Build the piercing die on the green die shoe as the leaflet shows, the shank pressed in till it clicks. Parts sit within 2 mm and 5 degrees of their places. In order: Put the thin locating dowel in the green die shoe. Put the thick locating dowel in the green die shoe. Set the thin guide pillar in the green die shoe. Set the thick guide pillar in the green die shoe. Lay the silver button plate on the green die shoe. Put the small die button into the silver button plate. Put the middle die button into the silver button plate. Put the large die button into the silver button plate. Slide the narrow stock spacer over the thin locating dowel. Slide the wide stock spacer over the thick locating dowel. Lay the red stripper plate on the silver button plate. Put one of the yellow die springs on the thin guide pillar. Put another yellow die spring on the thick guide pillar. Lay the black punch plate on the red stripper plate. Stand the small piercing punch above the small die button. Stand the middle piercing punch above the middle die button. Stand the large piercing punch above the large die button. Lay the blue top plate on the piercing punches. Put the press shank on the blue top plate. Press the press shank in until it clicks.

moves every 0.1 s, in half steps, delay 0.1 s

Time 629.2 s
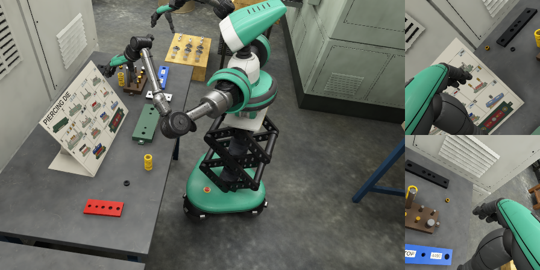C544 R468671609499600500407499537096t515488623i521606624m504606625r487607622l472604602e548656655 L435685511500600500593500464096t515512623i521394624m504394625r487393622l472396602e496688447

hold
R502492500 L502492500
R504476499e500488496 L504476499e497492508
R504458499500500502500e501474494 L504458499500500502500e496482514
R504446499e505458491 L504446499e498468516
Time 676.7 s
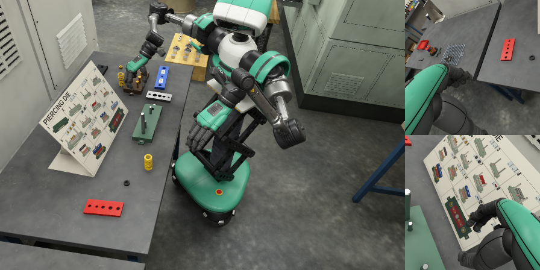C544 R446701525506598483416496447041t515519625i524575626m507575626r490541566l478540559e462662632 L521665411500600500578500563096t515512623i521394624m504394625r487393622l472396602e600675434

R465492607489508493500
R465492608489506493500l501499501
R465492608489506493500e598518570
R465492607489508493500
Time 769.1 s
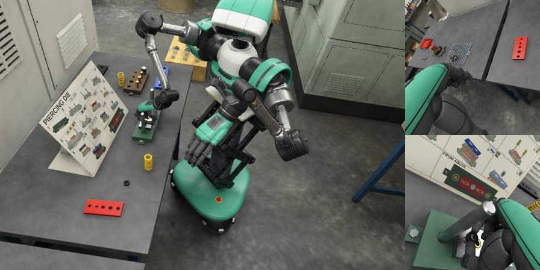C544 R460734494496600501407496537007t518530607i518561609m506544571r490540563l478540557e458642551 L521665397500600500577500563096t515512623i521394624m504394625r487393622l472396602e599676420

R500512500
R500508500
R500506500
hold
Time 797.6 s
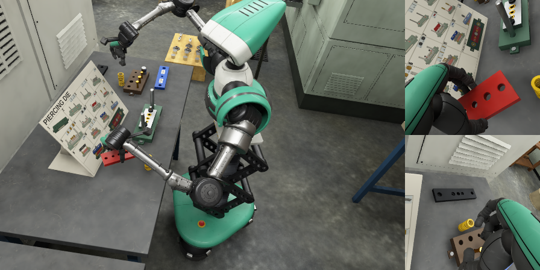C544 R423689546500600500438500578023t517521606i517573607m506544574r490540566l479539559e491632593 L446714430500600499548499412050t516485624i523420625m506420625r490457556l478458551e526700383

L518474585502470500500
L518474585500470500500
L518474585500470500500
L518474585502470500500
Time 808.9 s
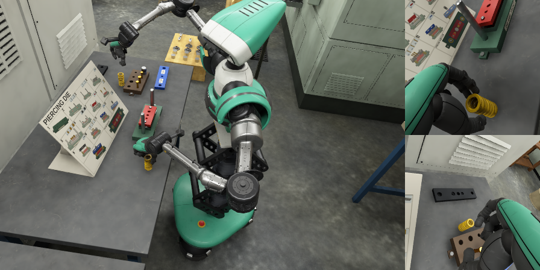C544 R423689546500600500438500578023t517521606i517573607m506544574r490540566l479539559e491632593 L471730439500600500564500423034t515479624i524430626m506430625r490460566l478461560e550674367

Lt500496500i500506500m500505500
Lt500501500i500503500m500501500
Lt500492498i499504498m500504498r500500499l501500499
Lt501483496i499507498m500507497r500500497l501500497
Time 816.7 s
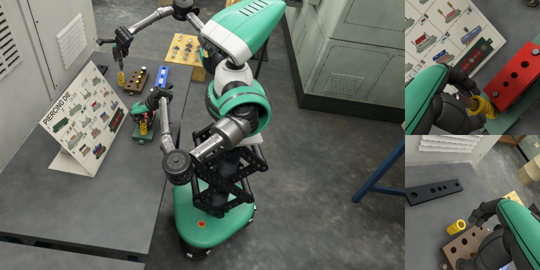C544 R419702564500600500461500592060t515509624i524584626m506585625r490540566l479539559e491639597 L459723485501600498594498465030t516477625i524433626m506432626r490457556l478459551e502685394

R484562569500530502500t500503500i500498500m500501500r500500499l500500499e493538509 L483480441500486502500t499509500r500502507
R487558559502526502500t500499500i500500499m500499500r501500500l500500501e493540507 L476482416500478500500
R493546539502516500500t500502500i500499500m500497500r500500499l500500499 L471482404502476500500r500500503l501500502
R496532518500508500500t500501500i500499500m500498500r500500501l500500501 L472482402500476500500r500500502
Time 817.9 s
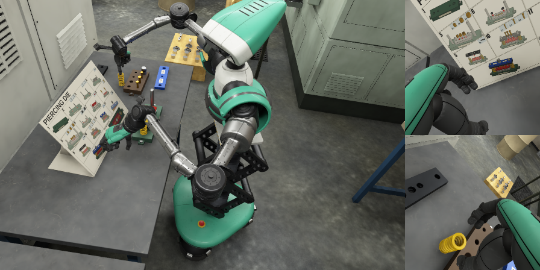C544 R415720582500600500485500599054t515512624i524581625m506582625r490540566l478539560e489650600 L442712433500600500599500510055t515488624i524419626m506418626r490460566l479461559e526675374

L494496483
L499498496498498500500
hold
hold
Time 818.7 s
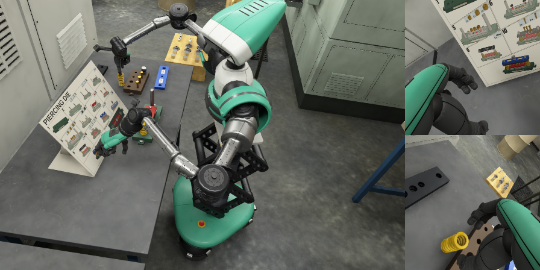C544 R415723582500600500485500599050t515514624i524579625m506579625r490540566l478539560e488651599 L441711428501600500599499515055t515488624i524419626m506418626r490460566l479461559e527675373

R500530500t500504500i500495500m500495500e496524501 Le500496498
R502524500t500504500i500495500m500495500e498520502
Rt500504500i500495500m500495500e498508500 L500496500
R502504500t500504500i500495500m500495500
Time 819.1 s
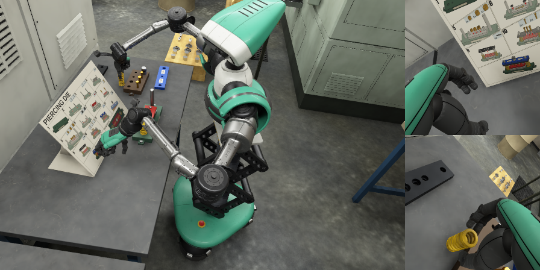C544 R414730582500600500485500599037t515520624i524572625m506572625r490540566l478539560e487655599 L441711428501600500599499515055t515488624i524419626m506418626r490460566l479461559e527674373

Rt500504500i500495500m500495500
Rt500504500i500495500m500495500
Rt500505500i500495500m500495500
Rt500505500i500495500m500495500
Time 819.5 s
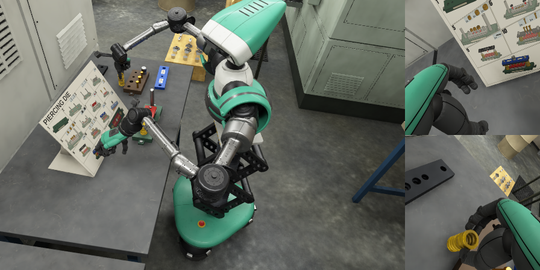C544 R414730582500600500485500599028t515524625i524567625m506567626r490540566l478539560e487655599 L441711428501600500599499515055t515488624i524419626m506418626r490460566l479461559e527674373

Rt500505499i500498499m500498499r500500499l501500499
Rt501514496i499494498m500494497r500500497l501500497
R500500500t502522493i498491497m500491495
Rt502522493i498490497m500489495r500500497l501500497
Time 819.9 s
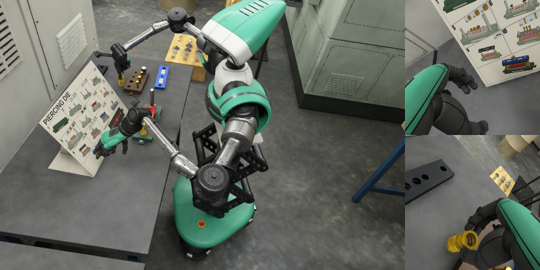C544 R415730582500600500485500599025t515525625i524565625m506566626r490540565l479539559e487655599 L441711428501600500599499515055t515488624i524419626m506418626r490460566l479461559e527674373

R500494500t501522493i498488496m499488495r500500497l501500497
R502476500r500500497
R505454495r500500497l500500498
R523436477r500500497l500500498
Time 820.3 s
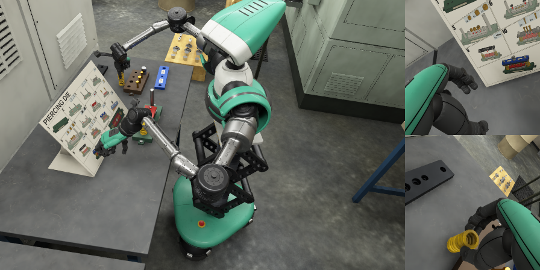C544 R414728582500600500485500599023t516527624i524565625m506565625r490540561l479539555e488655599 L441711428501600500599499515055t515488624i524419626m506418626r490460566l479461559e527674373

R544428455
R558436441r500501497l500501498
R565448433
R567454430
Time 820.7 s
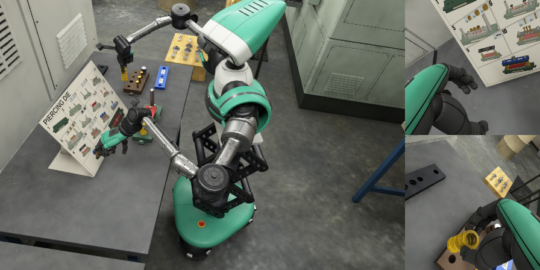C544 R424713571499600500485500599023t515527624i524565625m505565625r490540558l479540553e491650601 L441711428501600500599499515055t515488624i524419626m506418626r490460566l479461559e527674373

R569456428
R569456428500500498500r499501499l500501499e493464479
R569456428e494442469
R569454428e495434461
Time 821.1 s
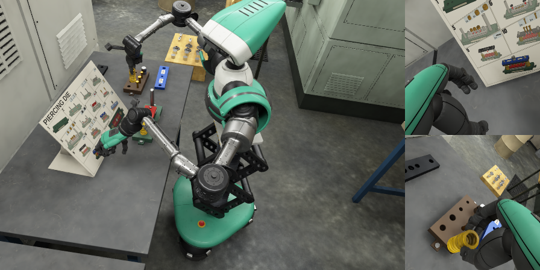C544 R436705558499600500485500599023t515527624i524565625m505565625r490541557l479540552e490646600 L441711428501600500599499515055t515488624i524419626m506418626r490460566l479461559e527674373

R571456428r500502499l500501499e497434457
R569456428500500498500e500432452
R569456430e507422442
R567460432e509430441
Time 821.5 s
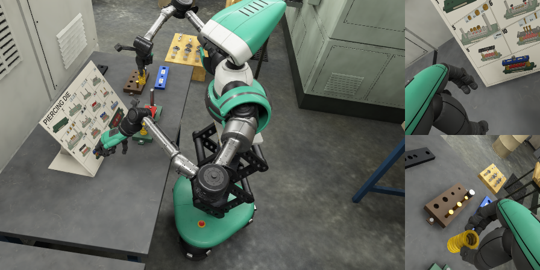C544 R451696542499600500485500599023t515527624i524565625m505565625r490543556l478542551e490632591 L441711428501600500599499515055t515488624i524419626m506418626r490460566l479461559e527674373

R560470439500502498500e504450448
R541494459
R519514478
R505516493
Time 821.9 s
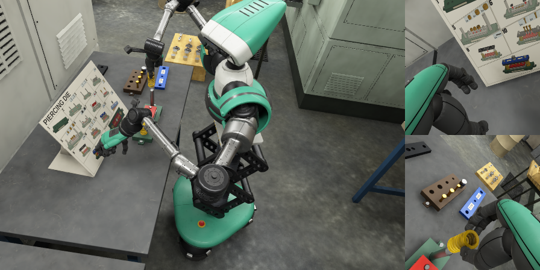C544 R463690529500600501486499599023t515527624i524565625m505565625r490543556l478542551e491621581 L441711427501600500599499515055t515488624i524419626m506418626r490460566l479461559e527674373

hold
hold
hold
R502500500496500501500
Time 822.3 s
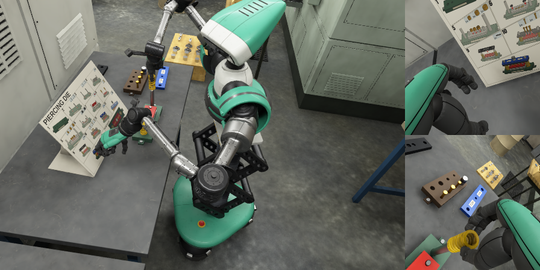C544 R463692528500600500486500599023t515527624i524565625m505565625r490543556l478542551e490621580 L441711428501600500599499515055t515488624i524419626m506418626r490460566l479461559e527674373

R502502502492500503500
R500504502
R500504502
R500506500
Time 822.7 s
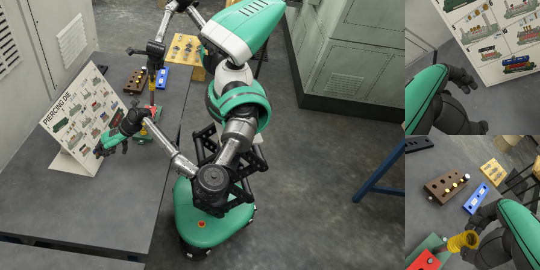C544 R463693528499600496486504599023t515527624i524565625m505565625r490543556l478542551e490622582 L441711428501600500599499515055t515488624i524419626m506418626r490460566l479461559e527674373

R500508500
R500510500
R500512500
R502518500
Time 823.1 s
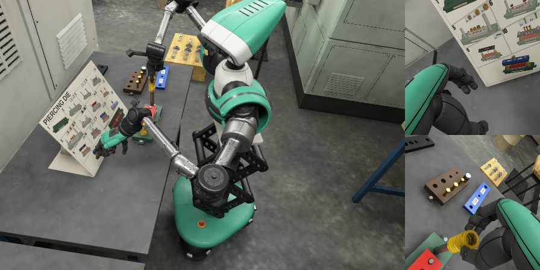C544 R463695529499600496486503599023t515527624i524565625m505565625r490543556l478542551e490623582 L441711428501600500599499515055t515488624i524419626m506418626r490460566l479461559e527674373

R502522500
R500528500
R500534500t500522493m501489496
R500542498e487508490
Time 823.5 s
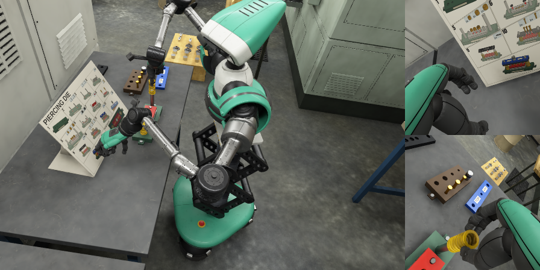C544 R463700529499600496486503599023t515527624i524565625m505565625r490543556l478542551e488624581 L441711428501600500599499515055t515488624i524419626m506418626r490460566l479461559e527674373

R500546498e485510488
R502548500e485514490
R502548500e483516490
R500550500e481520490
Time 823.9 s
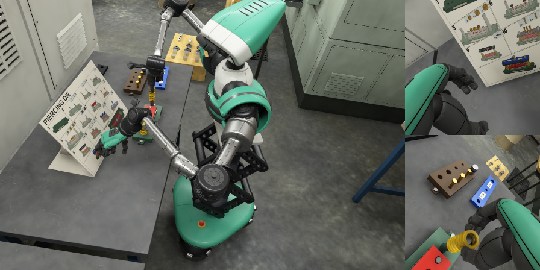C544 R463710528499600496486503599023t514527624i524565625m507566625r490543556l478542551e485627579 L441711428501600500599499515055t515488624i524419626m506418626r490460566l479461559e527674373

R500548500e483516488
R500540500
R500528498
R502518498
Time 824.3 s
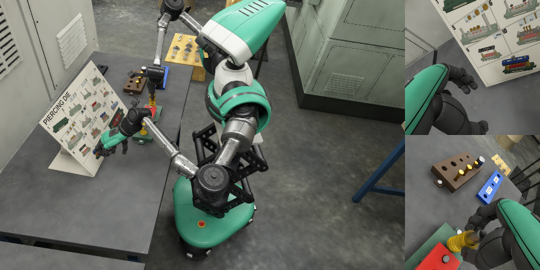C544 R463720528499600496486503599023t514527624i524565625m507566625r490543556l478542551e481631576 L441711428501600500599499515055t515488624i524419626m506418626r490460566l479461559e527674373

R502512500t503522493
R500508500
R500506500
R500502500498500500500
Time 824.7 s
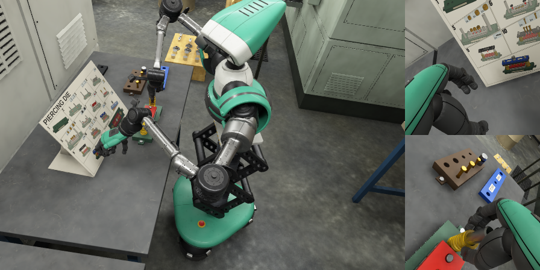C544 R463723528499600496486503599023t515527624i524565625m507566625r490543556l478542551e480632575 L441711428501600500599499515055t515488624i524419626m506418626r490460566l479461559e527674373

hold
hold
Rt502517496i499491498m499491497
Rt501506499i500497499m500497499
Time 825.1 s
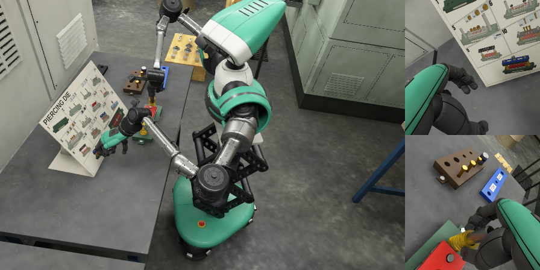C544 R463724528499600496486504599023t515527624i524565625m507566625r490543556l478542551e480632575 L441711428501600500599499515055t515488624i524419626m506418626r490460566l479461559e527674373

R502498500t500499500i500501500m500501500
R502496500t500499500
Rt500498500i499502500m500502500
R500494500t500498500i500502500m500502500
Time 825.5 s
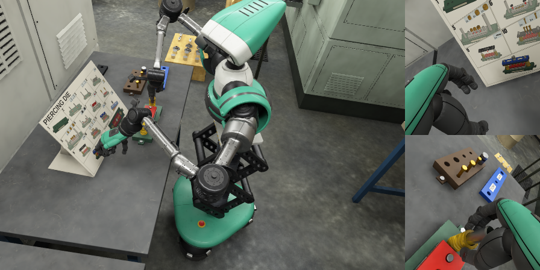C544 R463724528499600496486504599027t515525624i524567625m507567626r490543556l478542551e480632576 L441711428501600500599499515055t515488624i524419626m506418626r490460566l479461559e527674373

R500478500t500495500i500506500m500507500r500499501l500499501
R494462501500498500500t500490500i500513500m500511500r500499502
R466456512502488500500t500486500i500516500m500515500r500498506l501498505
R437462524502476500500t500483500i500517500m500516500r500499504l501499504
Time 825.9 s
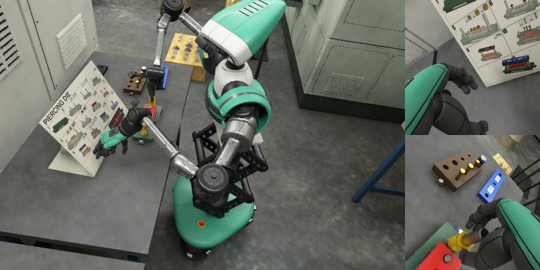C544 R463719528499600496485504599038t515520625i524573625m507574626r490542557l478541551e481631577 L441711428501600500599499515055t515488624i524419626m506418626r490460566l479461559e527674373

R415482534500468500500t500485500i500514500m500515500r500497505l501499506
R407504537500464500500r500498503
R403516536502464500500r500499503l500499504e501538538
R403518536502464502500l500500502e499554542
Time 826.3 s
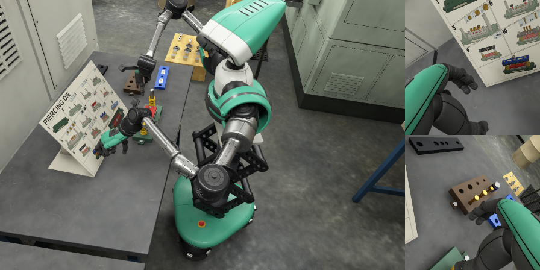C544 R446715535500600496464504593075t515502625i524592626m507592626r490539563l479540557e485632584 L441711428501600500599499515055t515488624i524419626m506418626r490460566l479461559e527674373

R404518541500464502500r500501502e502564547
R406518545500464502500e507560543
R409520551500464502500e511548538
R413520556502464502500r500500501e511536528
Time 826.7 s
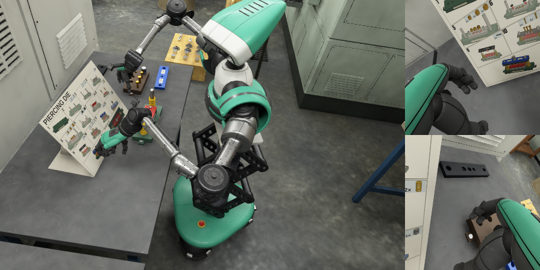C544 R426719544501600497441503581078t515500625i524593625m507593626r490540565l478539559e485644593 L441711428501600500599499515055t515488624i524419626m506418626r490460566l479461559e527674373

R414518558502464502500e511534526
R420518563500464502500e513534526
R423518569500464504500
R426520574500464504500
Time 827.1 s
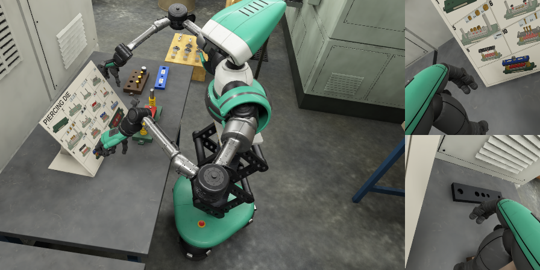C544 R408722557502600499422502562078t515500625i524593625m507593626r490540566l478539559e488651599 L441711428500600500599500515055t515488624i524419626m506418626r490460566l479461559e527674373

R430518578500464502500
R434518579500464502500
R436518581500464504500
R438518581500464504500
